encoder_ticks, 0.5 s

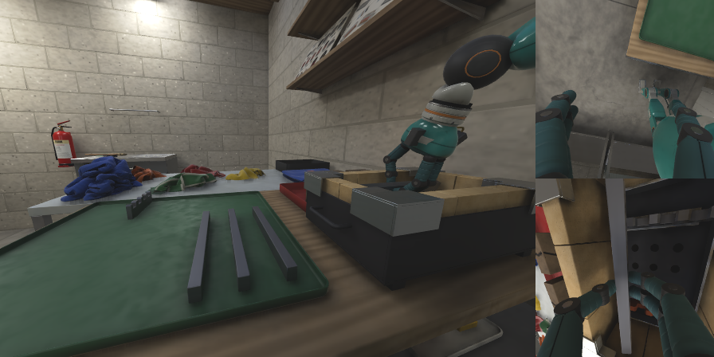R joints 103 121 -99 124 -98 52 42, 416 -480 109, 40 -8 -91, -90 18 -41, 11, tips 0 -17 144, 12 11 146, -12 11 147. L joints 112 114 -59 125 -55 108 -46, 301 364 304, 0 0 -100, 0 -100 0, 126, tips 0 75 145, 12 -74 147, -12 -74 147. Torso joints 436. Base. Head -26 12. Camera 188 -41 207, 88 -43 -20, -43 -90 0
3223,3420,926,3464,931,2644,2529,11,0,-17,144,12,11,146,-12,11,147,3327,3342,1374,3465,1418,3273,1527,126,0,75,145,12,-74,147,-12,-74,147,436,0,0,2048,1755,2179

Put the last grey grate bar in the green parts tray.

3339,3417,1018,3496,1049,2824,2480,0,0,11,128,12,-16,131,-12,-17,131,3322,3342,1369,3465,1415,3269,1523,126,0,75,145,12,-74,147,-12,-74,147,437,0,0,2048,1756,2179
